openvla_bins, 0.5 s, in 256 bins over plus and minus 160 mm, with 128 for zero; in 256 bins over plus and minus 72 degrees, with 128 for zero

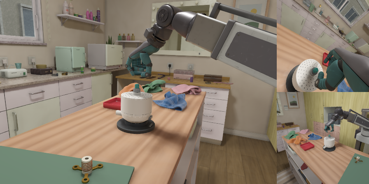R -1 -53 690, -3 97 23, -75 -17 64, 15, tips 17 24 104, 17 72 105, 7 36 87, -9 31 78, -18 32 70. Base. Camera 284, 3 -98 -22

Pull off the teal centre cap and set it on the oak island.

125 135 128 128 128 128 41 128 128 128 128 128 128 128 128 128 128 128 128 128 128 128 128 128 128
